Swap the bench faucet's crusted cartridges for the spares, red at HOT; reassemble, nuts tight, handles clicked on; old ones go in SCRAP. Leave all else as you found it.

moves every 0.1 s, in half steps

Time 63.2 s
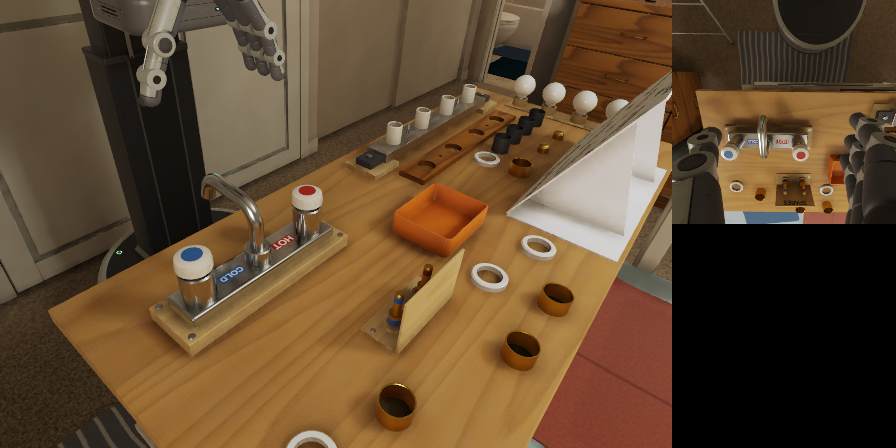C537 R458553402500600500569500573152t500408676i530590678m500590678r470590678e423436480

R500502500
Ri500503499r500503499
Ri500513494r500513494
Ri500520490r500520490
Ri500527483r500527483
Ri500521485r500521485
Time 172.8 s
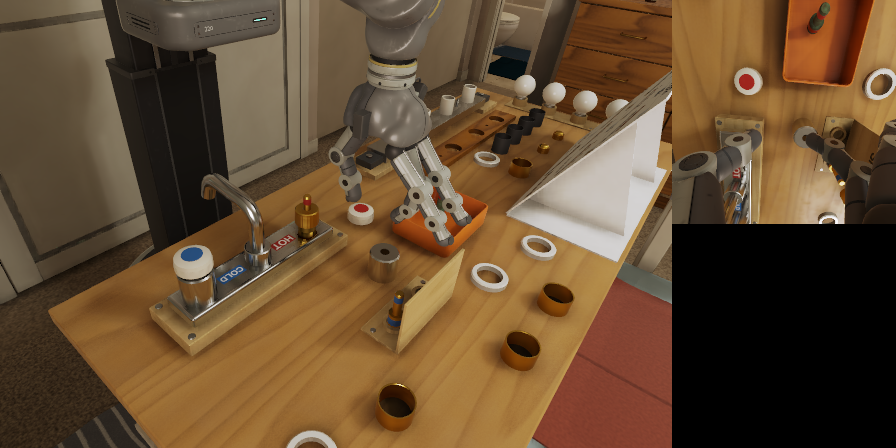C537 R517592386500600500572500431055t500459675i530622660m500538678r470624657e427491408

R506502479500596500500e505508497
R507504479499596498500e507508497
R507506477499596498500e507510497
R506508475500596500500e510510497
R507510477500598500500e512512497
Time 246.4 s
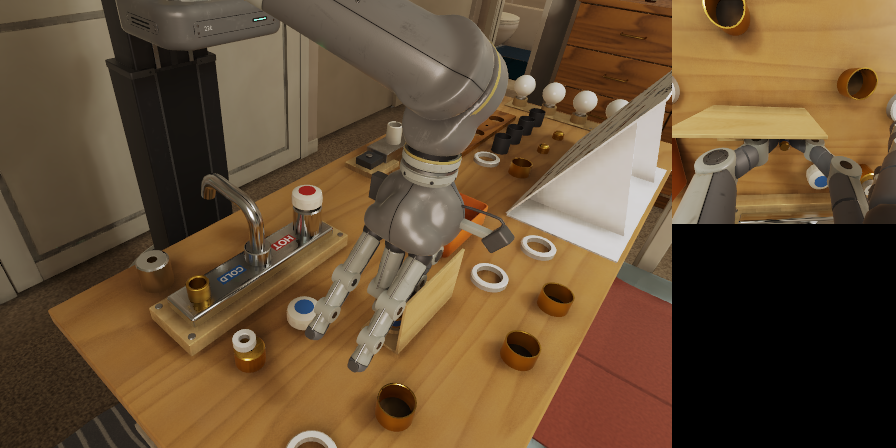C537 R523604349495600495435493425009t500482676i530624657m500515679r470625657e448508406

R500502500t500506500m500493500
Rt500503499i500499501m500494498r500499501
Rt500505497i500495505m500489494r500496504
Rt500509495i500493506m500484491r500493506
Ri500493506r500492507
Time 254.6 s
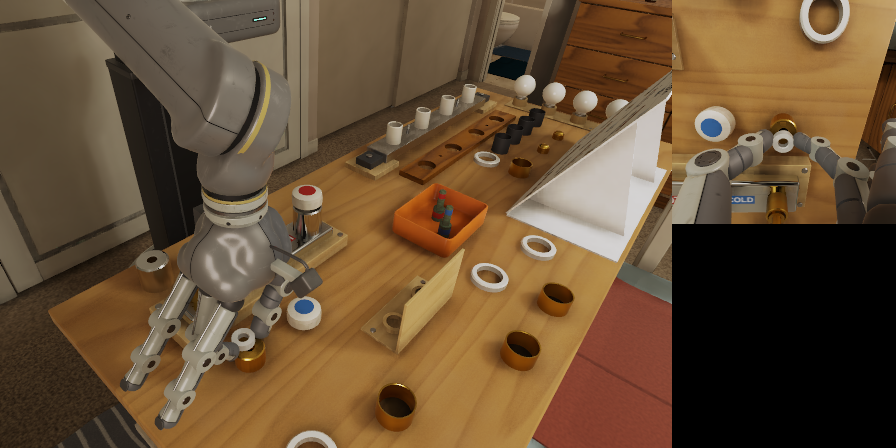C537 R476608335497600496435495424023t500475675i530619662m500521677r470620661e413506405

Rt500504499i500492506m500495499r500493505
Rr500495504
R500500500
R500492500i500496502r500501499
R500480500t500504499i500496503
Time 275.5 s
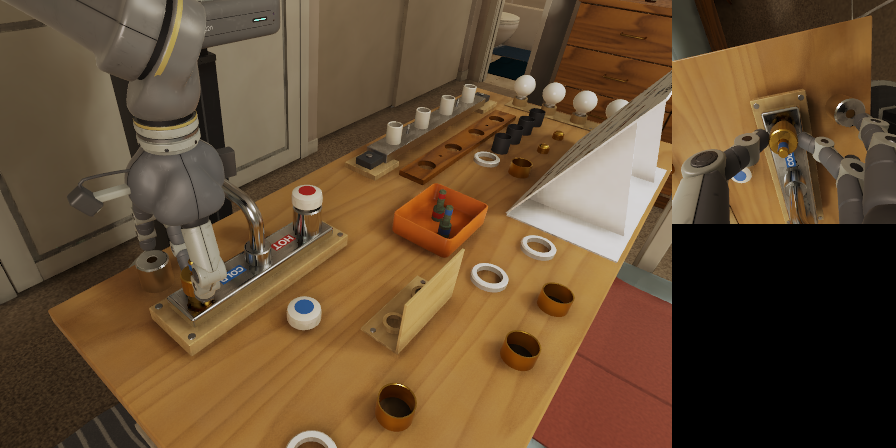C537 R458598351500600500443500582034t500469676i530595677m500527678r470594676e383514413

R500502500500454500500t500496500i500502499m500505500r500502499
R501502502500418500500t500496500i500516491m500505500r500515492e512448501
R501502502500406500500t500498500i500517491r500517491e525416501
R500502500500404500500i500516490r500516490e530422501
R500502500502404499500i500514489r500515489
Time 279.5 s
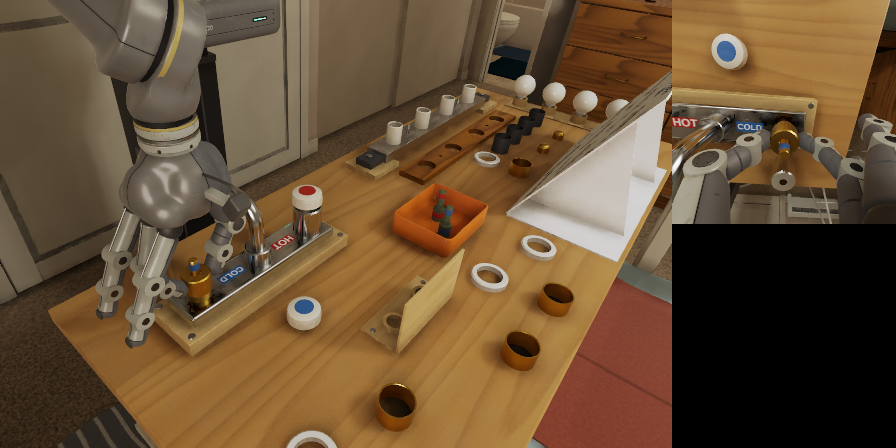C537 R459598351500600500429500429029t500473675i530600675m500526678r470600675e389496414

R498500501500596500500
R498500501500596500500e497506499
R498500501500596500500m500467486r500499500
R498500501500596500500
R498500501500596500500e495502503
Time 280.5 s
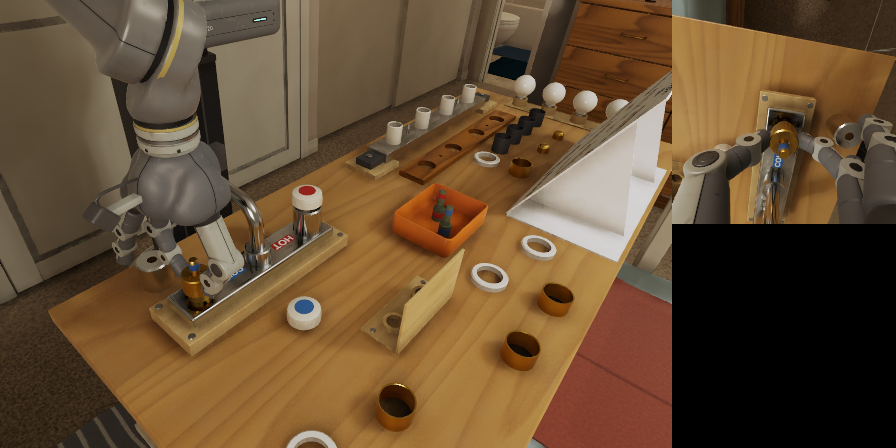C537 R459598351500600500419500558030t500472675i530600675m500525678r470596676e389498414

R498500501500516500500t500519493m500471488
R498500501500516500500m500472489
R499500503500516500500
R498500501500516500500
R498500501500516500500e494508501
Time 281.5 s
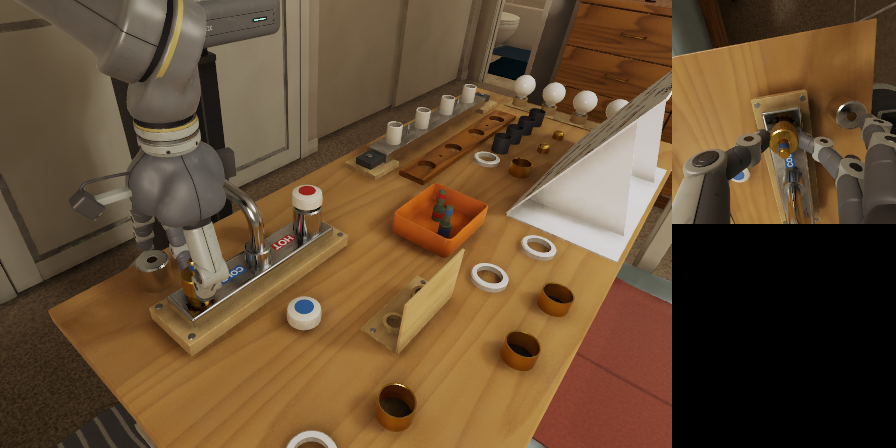C537 R459598351500600500440500580030t500472675i530600675m500525678r470594676e384513413

Rt500499500m500501500
Rt500498500m500502500
R500502500500496500500t500497500m500503500
R501504502500464500500t500497500m500503500e508460498
R501504502500422500500t500496500i500510494m500504500r500513494e519410502
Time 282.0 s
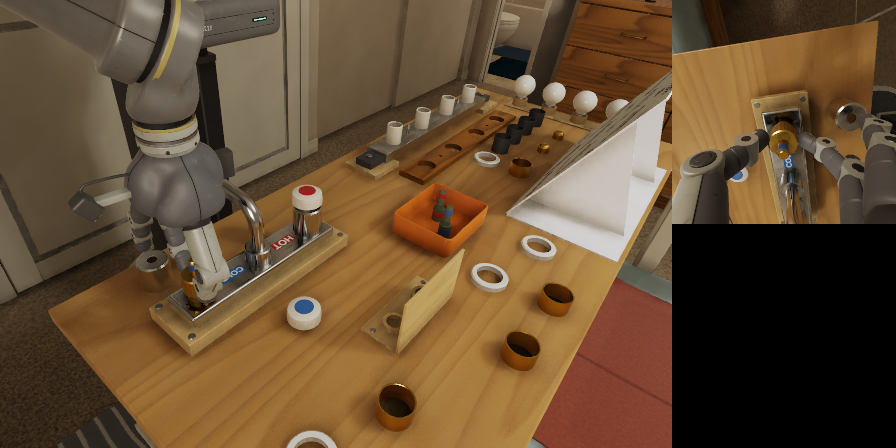C537 R458598351500600500433500575037t500468676i530599675m500529678r470594677e383514413

R501500502500402500500t500496500i500515491r500517491e532394502
R500498500500402500500t500498500i500515490r500516490e529422504
R499500498500404500500i500511491m500501500r500512491
R498504501502404499500r500513490
R500502500502404499500i500507495r500511491e502498499
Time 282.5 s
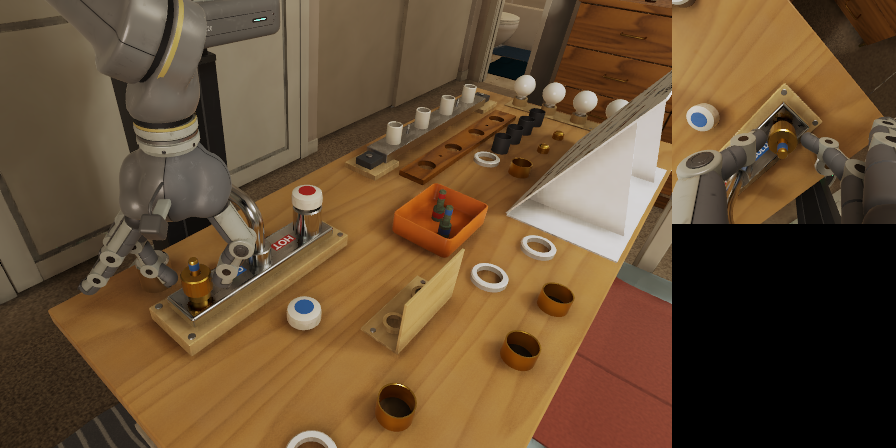C537 R458598351500600500400500490043t500465676i530614666m500532678r470617663e389497414

R502500499500404500500
R500502500500404500500r500504497e499494503
R501502502500404500500i500505496
R501502502500406500500i500505496e502498499
R500500500500406500500i500505496
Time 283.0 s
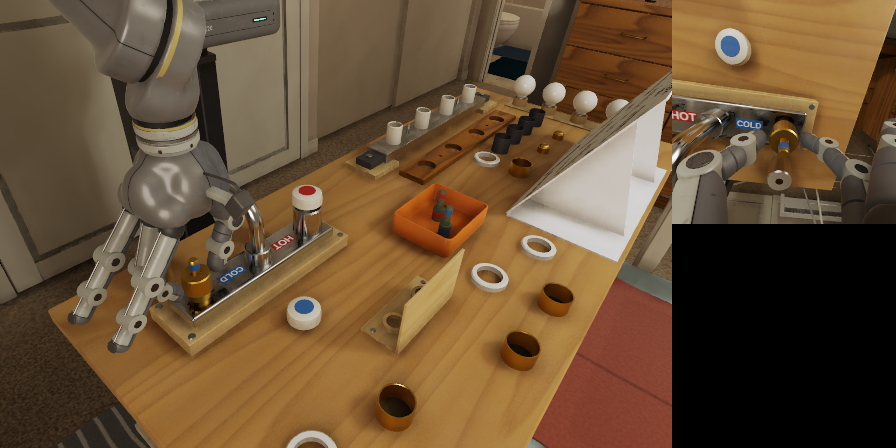C537 R459598351500600500449500414043t500465676i530620661m500532678r470625657e390496414

R500502500500404500500i500504496e501494502
R500502500500404500500i500503497
R500502500501406502500e504500498
R500502500501406502500
R500502500500404500500
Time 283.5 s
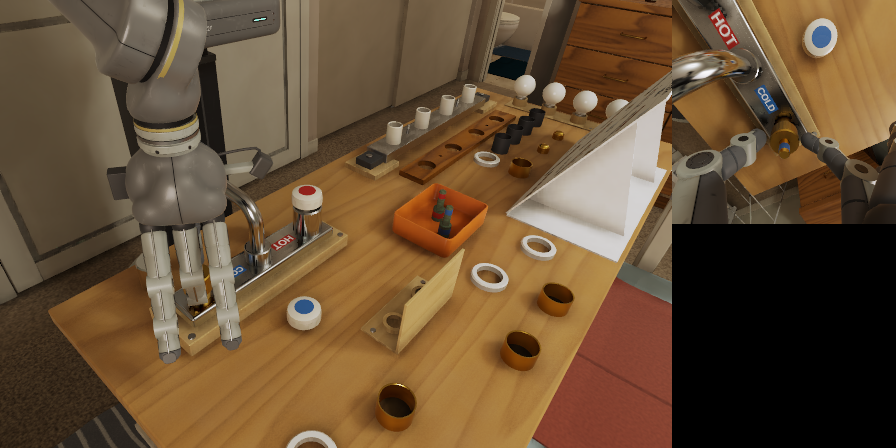C537 R459598351500600500538500408043t500465676i530624657m500532678r470625657e390495414

R499500498500404500500e499494503
R498502501500406500500t500503500m500497500
R498504501500406500500t500505500m500495500e498498501
R500502500500404500500t500505500m500495500
R500502500500422500500t500505500m500499500e502500499
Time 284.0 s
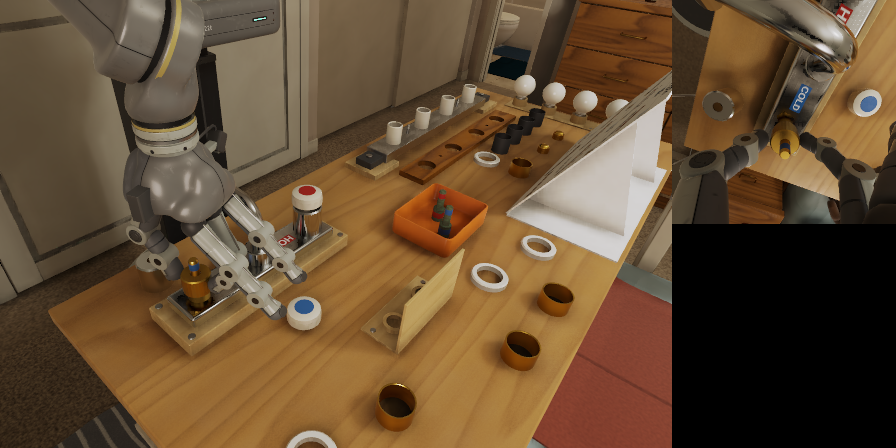C537 R458598351500600500597500476036t500469676i530624657m500529678r470625657e390494414

R500500500500462500500t500502500m500496499
Rt500512496i500496504m500479493r500497502
Rt500523491i500493506m500463484r500494505
R500502500t500528488i500493506m500456478r500493506
R500502500500520500500t500525490i500492506m500460481r500492506
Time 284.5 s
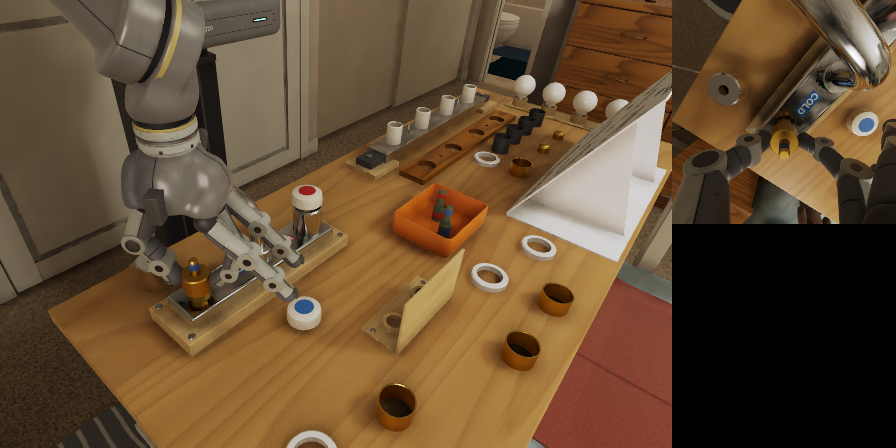C537 R459598351500600500600500493030t500473675i530619662m500526677r470620661e390495414

R500500500500558500500t500525490i500492506r500492506
R498500501500586500500t500524491i500492506m500462483r500492506e500498500
R498500501500596500500i500492505m500463483r500492505
R498500501500596500500t500523491i500492505m500464484r500492505e496500502
R500500500501596502500i500493504r500492505
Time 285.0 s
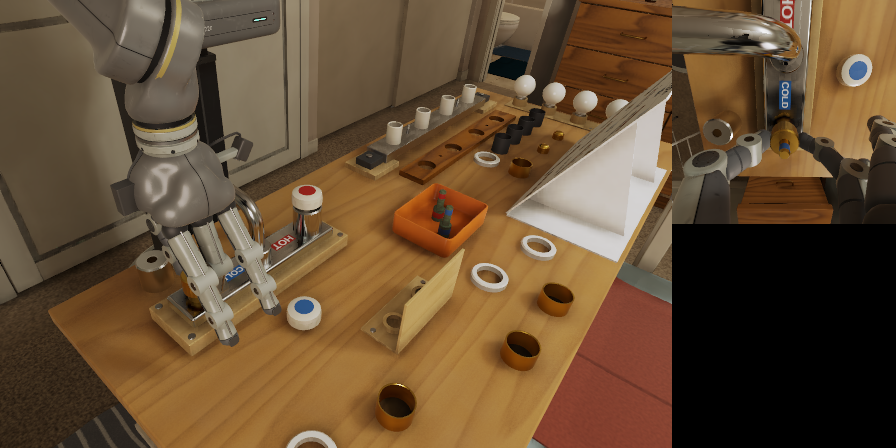C537 R459598351501600500573499432029t500473675i530608670m500526677r470608670e390495414

R500500500501596502500t500522492i500493504m500465485r500492504e500502500
R498500501500596500500
R498500501500596500500i500496502r500496502e496500502
R498500501500596500500i500497501m500466485r500495502
R498500501500596500500e498500501
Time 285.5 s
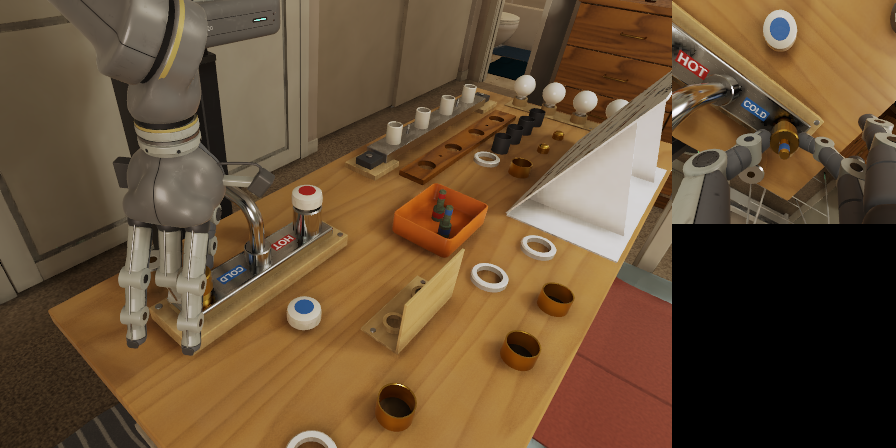C537 R459598351500600500480500402029t500473675i530599675m500526678r470598675e390496414

R498500501500596500500t500521492i500497501m500467486
R498500501500596500500i500496501e496500502
R498500501500596500500
R498500501500596500500e496506500
R498500501500596500500
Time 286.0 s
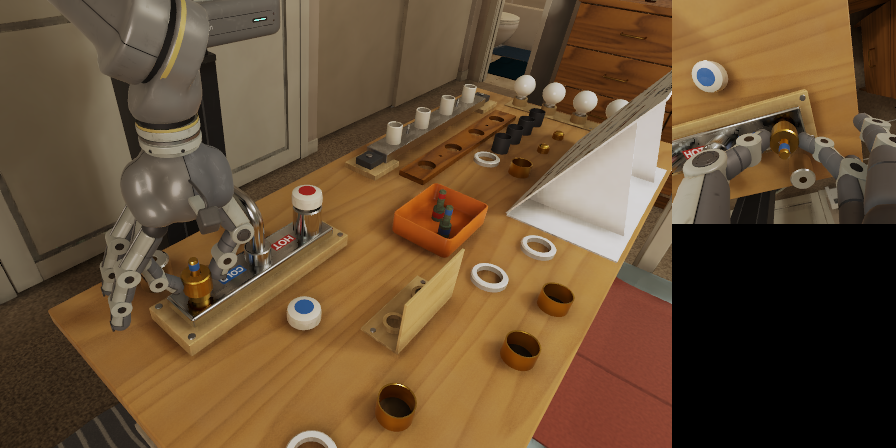C537 R459598351499600500409499458030t500473675i530594676m500526678r470595676e390497414

R498500501499596498500
R498500501499596498500e495500503
R498500501500596500500
R498500501502584499500e497506499
R498500501500552500500
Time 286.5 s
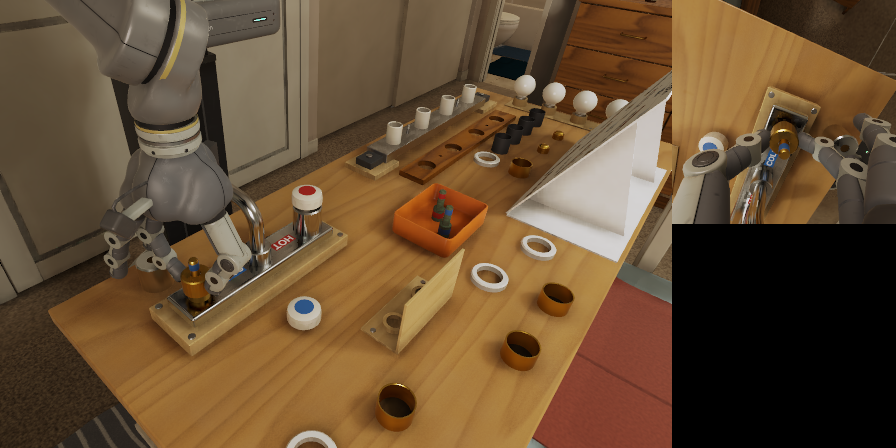C537 R459598351500600500411500545030t500472675i530594676m500526677r470595676e389498414

R498498501499522498500
R498500501500510500500
R498500501500508500500
R498498501500508500500
R498498501500510500500
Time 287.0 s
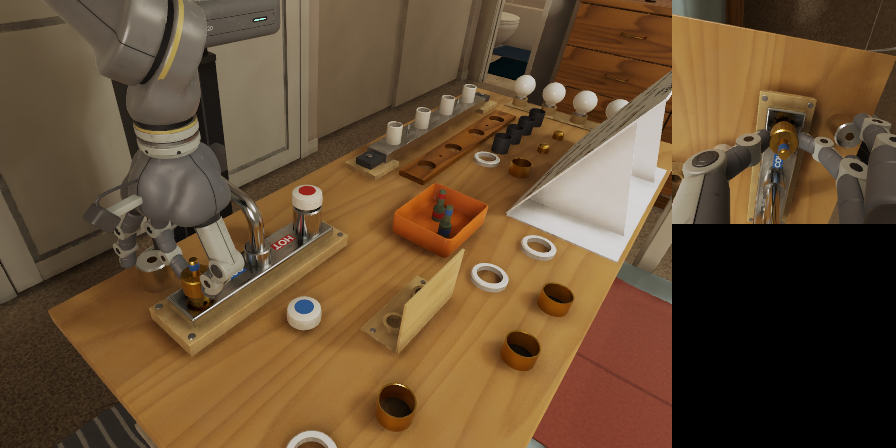C537 R459598351500600500418500558030t500472675i530594676m500525677r470595676e389498414

R498500501500510500500
R498500501499508498500
R498498501499508498500t500521492m500469487
R498498501500510500500
R498500501498510501500
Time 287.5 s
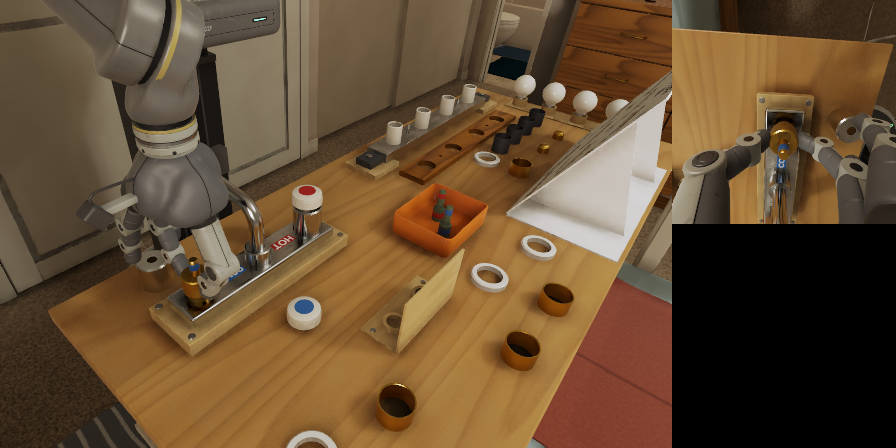C537 R459598351500600500425500566030t500472675i530594676m500525677r470595676e389498414

R498500501498510501500
R498498501500508500500
R498498501500508500500
R498500501500510500500
R498500501500510500500e495502503
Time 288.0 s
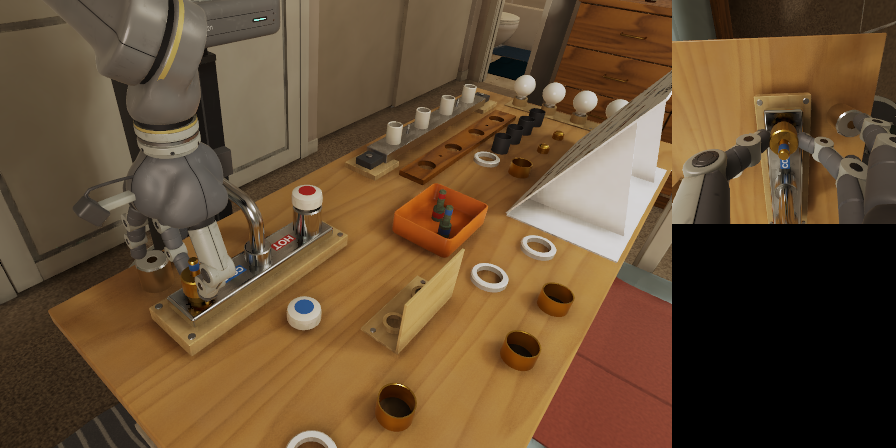C537 R459598351500600500431500573029t500472675i530594676m500525677r470595676e389498414

R498498501500508500500e493502503
R498498501499508498500
R501500502499510498500
R504502505500506500500e488528499
R508504507501504502500e475586494
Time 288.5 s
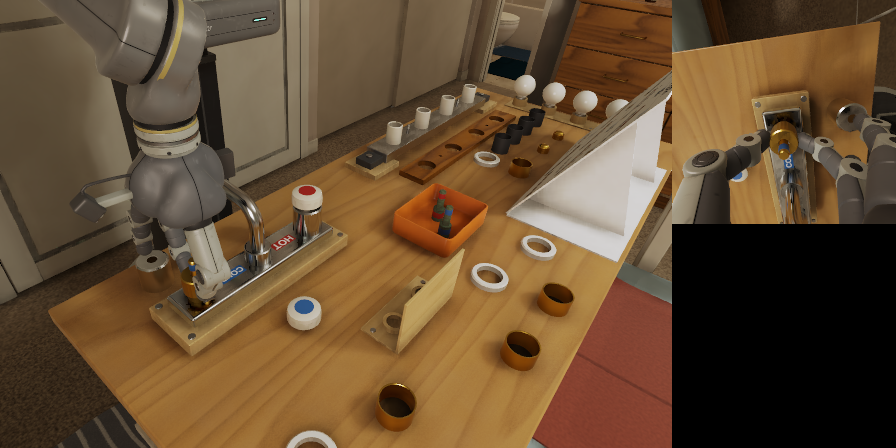C537 R459599351500600500438500578029t500472675i530594676m500525677r470595676e387502413

R504500505500508500500e470618497
R498498501499512498500t500513496m500480494e473610504
R498500501t500502499m500496499
Rt500499500m500501500
Rt500498500m500502500
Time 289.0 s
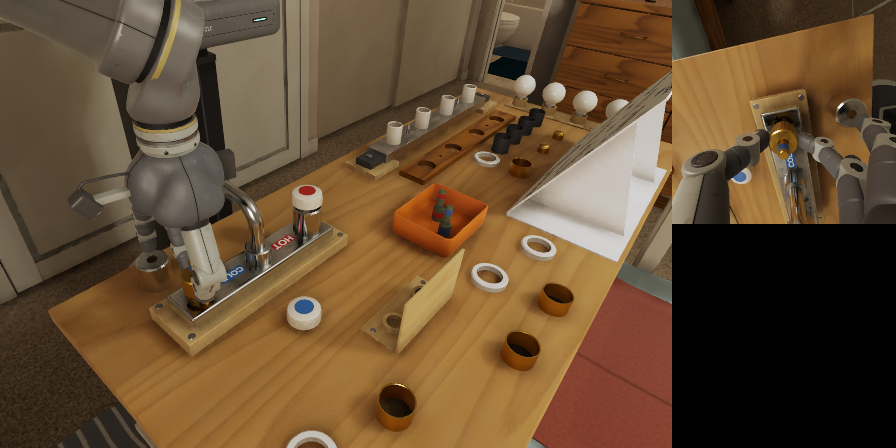C537 R459598351500600500443500582033t500470676i530594676m500527678r470595676e382522414

R500502500500482500500t500497500m500503500e498498501
R500502500500442500500t500496500i500506498m500504500r500505497
R500502500500410500500t500496500i500518491m500504500r500516491e503456501
R501502502500398500500i500520489r500517491e514420497
R501502502500396500500t500499500i500518488r500520487e524398499
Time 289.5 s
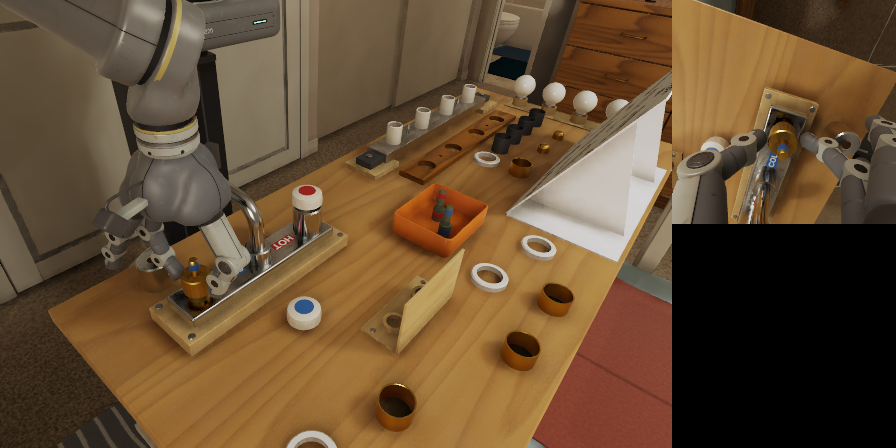C537 R458599351500600500407500536042t500466676i530609669m500532678r470608669e384513413

R500500500500400500500i500514490m500501500r500515489e530406501
R498502501500404500500i500510492r500511492
R500500500500404500500r500506495
R500500500502404499500
R500502500502404499500r500501499e503492501
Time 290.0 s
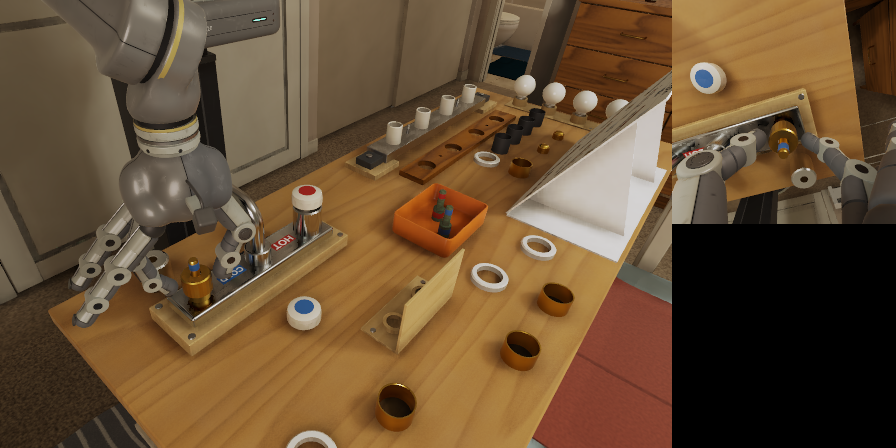C537 R458598351500600500417500444043t500465676i530624658m500532678r470624658e389498414

R500502500500404500500i500501499e500498500
R500502500500406500500
R500500500500406500500e503492501
R500502500500404500500
R500502500500404500500e501494502
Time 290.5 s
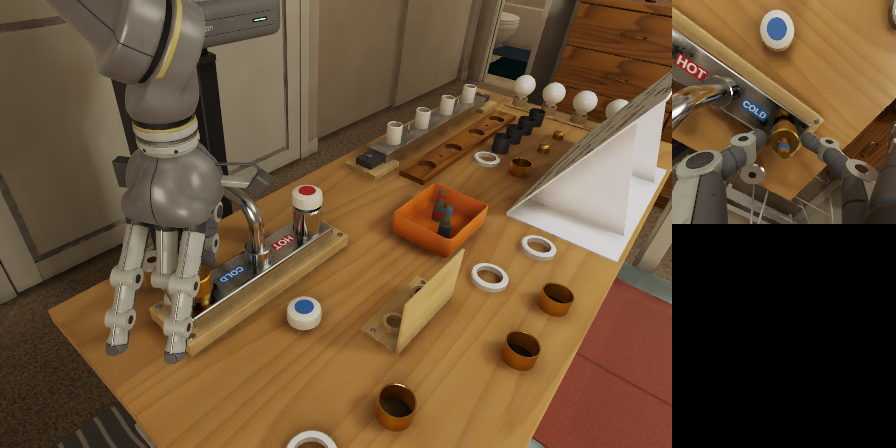C537 R458598351500600500496500400043t500465676i530625657m500532678r470625657e389497414

R500502500500404500500
R500502500500404500500e501494502
R500500500498406501500e500498500
R500502500500406500500
R500502500501404502500t500502500m500497500e503496501
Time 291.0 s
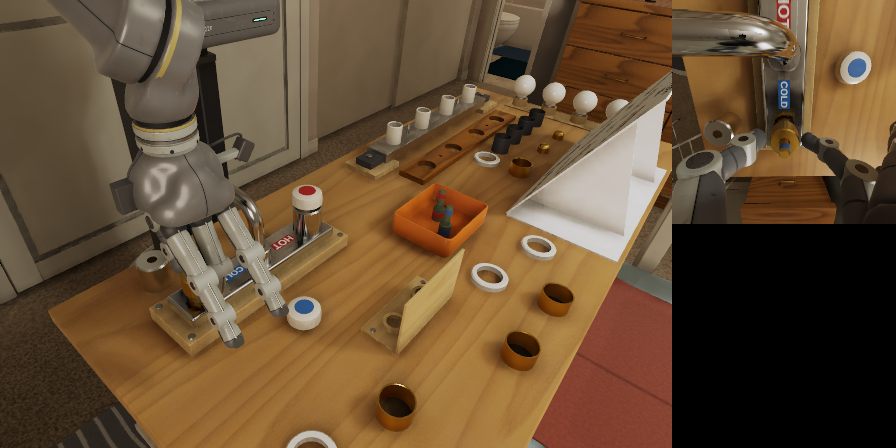C537 R458598351500600500571499430043t500465676i530625657m500532678r470625657e389496414

R500502500501404502500t500511500m500489500
R501502502500406500500t500507498i500498501m500489497r500498501
R500502500500430500500t500503500i500501500m500499500r500501500e498498501
R498502501500470500500t500508498i500500501m500487496r500500501
Rt500523492i500496503m500464485r500496503
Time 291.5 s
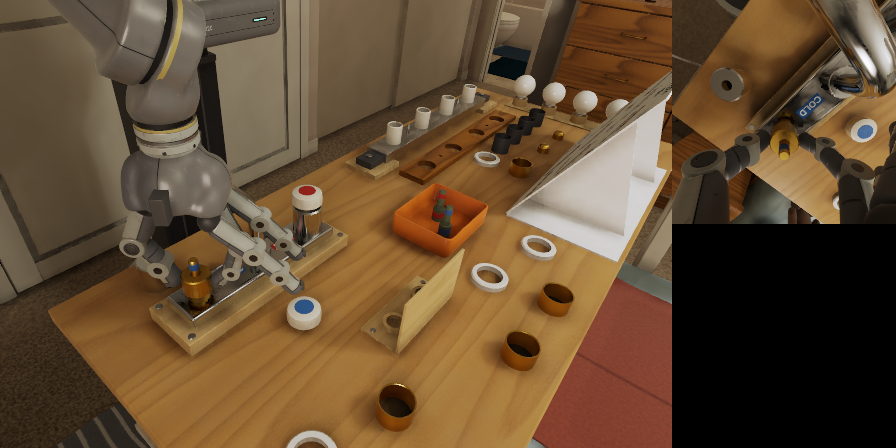C537 R459598351500600500600500502033t500471675i530625657m500527678r470625657e390496414

Rt500536483i500493506m500446469r500493506
Rt500538480i500490508m500443464r500490508
R500500500500526500500i500493505r500494505
R500500500500566500500i500496503r500496503
R500500500498590501500t500537481i500499501r500498501e500498500
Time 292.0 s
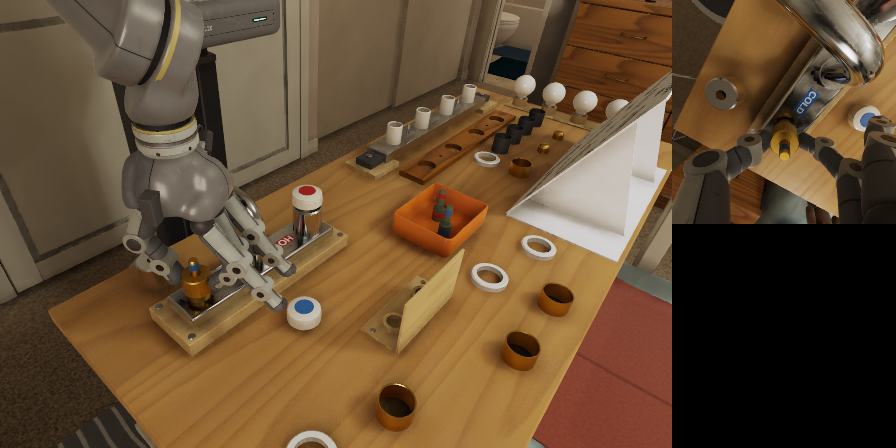C537 R459599351501600500597499477028t500474675i530608670m500526677r470611668e390496414

R500500500499596503500i500501499r500498501
R500500500500596500500r500498501e500502500
R500500500500596500500r500495503
R499498498500596500500i500496502r500494503e498500501
R499500498500596500500i500495503r500495503
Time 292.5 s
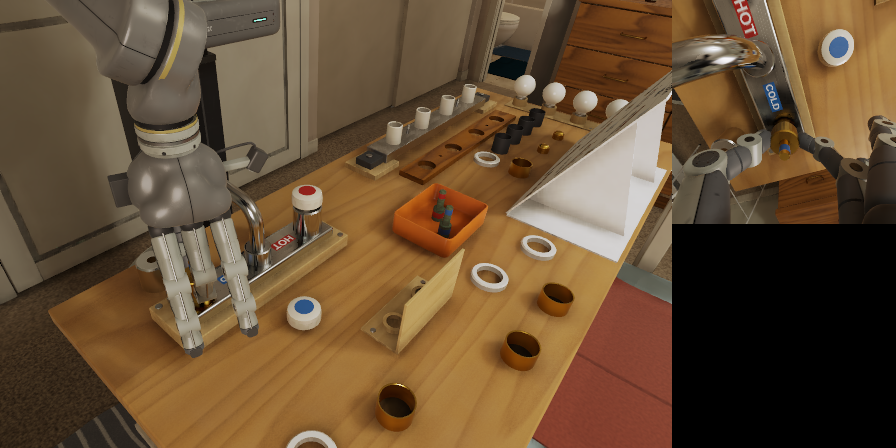C537 R459599351500600499548499412028t500474675i530608670m500526677r470606671e389497414

R497500499500596500500i500494503r500495502e498500501
R497498499502596499500i500495503r500495502
R497498499502596499500e497506499
R497500499500596500500i500496502r500495502
R497498499500598500500e496500502
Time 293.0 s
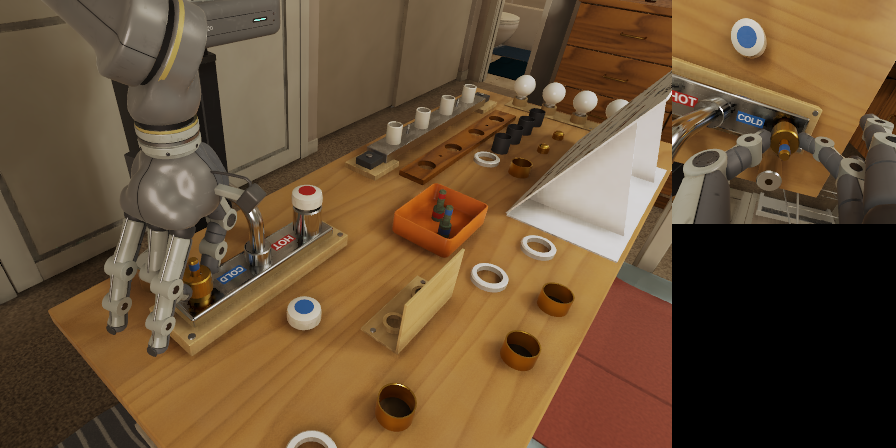C537 R459599351500600499449500414028t500474675i530600674m500526677r470598675e389498414

R497498499500596500500
R497498499502596499500e496508500
R498498501502596499500i500498500
R498498501500596500500e495502503
R496498502500598500500i500497501
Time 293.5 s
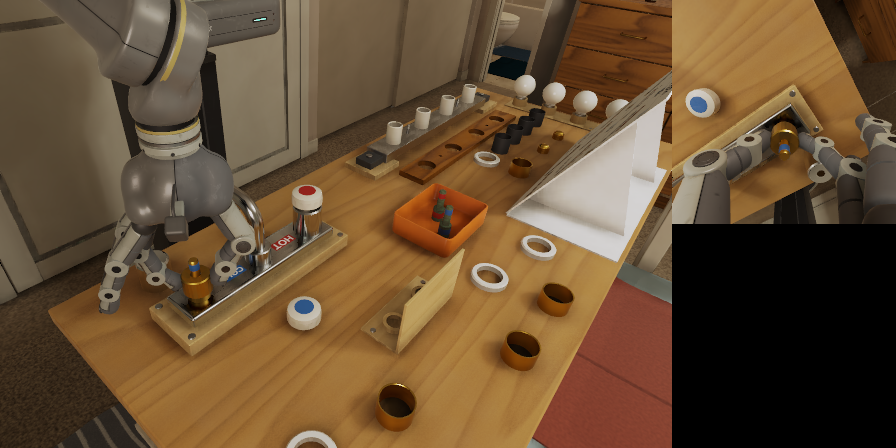C537 R459599351499600500401499489028t500474675i530596675m500526677r470595676e388500413

R496498502499598498500e488508503
R498498501499596498500e477540502
R498498501501600497500e468578502
R498498501501602497500e473602500
R496498502500570500500e483574502
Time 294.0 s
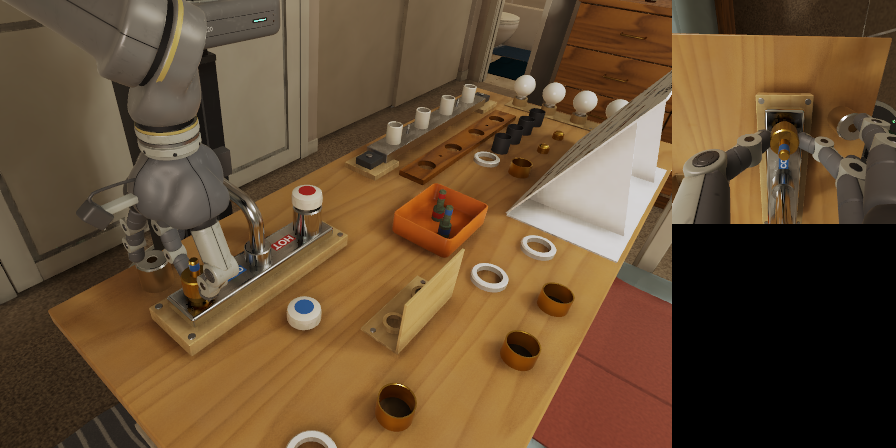C537 R459599351500600500434500575028t500474675i530594676m500525677r470595676e383516413

R496498500498528501500
hold
R498498501499502498500
Rt500533485m500450472
Rt500514495m500477492
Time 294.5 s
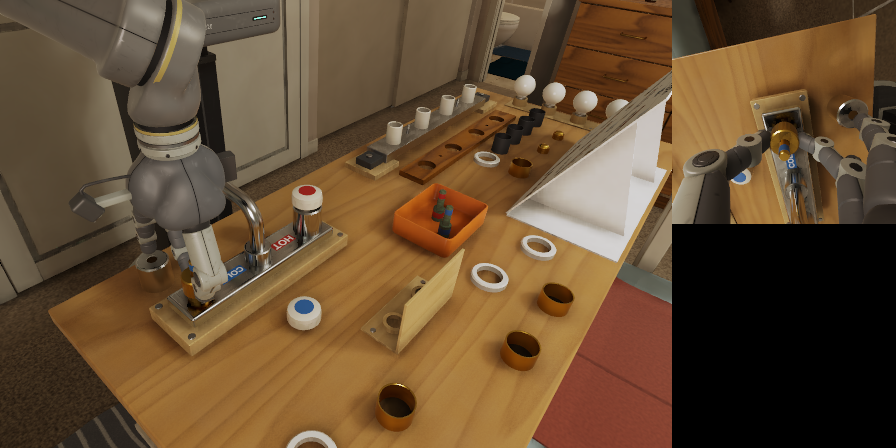C537 R459599351500600500443500582029t500473675i530594676m500526677r470595676e383519413

Rt500499500m500500501
Rt500498500m500501500
R498500501500500500500t500498500m500503500
Rt500498499m500503499
R501500502t500493500i500513494m500507500r500512494
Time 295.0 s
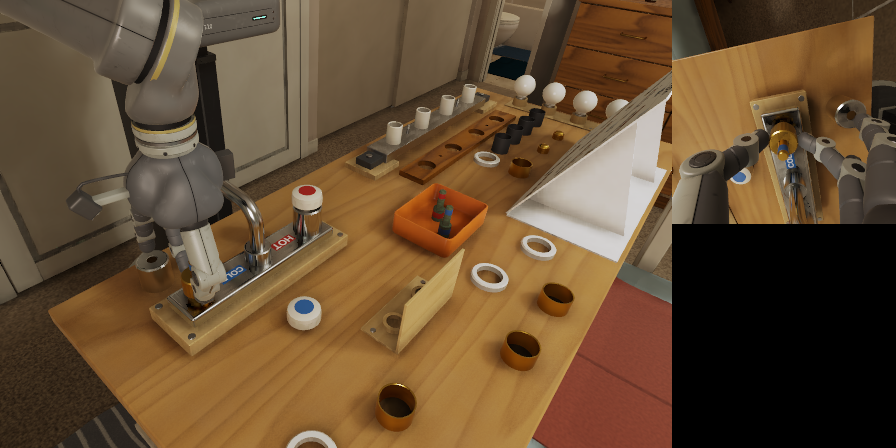C537 R458598351500600500443500582036t500469675i530594676m500529678r470595676e383519413

R501492502t500492500i500520489r500520489
R501478502t500494500i500519489r500520488
R500458500500488500500t500498501i500514490r500516489
R500442500500470500500t500497501i500511491m500503500r500511492
R497448504500456500500t500496501i500505496m500505500r500507494e498460505
